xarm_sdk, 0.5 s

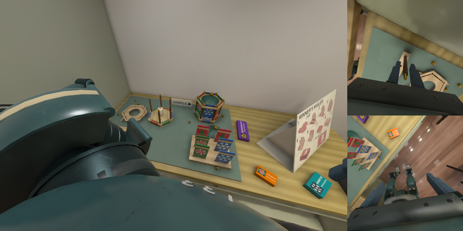R 330 -125 398, 0 0 -100, 0 -100 0, 110. L 103 702 110, -1 0 -100, 69 72 -1, 25. Base. Head 48 44. Camera 84 61 594, 48 54 -69, 74 -67 0
right.set_servo_cartesian([329.6, -125.3, 398.0, -180.0, 0.0, 0.0])
right.set_gripper_position(850)
left.set_servo_cartesian([102.9, 702.5, 110.3, -179.7, -0.1, 136.4])
left.set_gripper_position(191)
base.move(0.0, 0.0, 0.0)
head.move(48.0, 43.9)

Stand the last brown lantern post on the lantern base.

right.set_servo_cartesian([329.5, -125.5, 397.8, -180.0, 0.0, 0.0])
left.set_servo_cartesian([103.0, 702.4, 82.4, -179.7, -0.1, 136.4])
base.move(0.1, 0.0, 0.0)
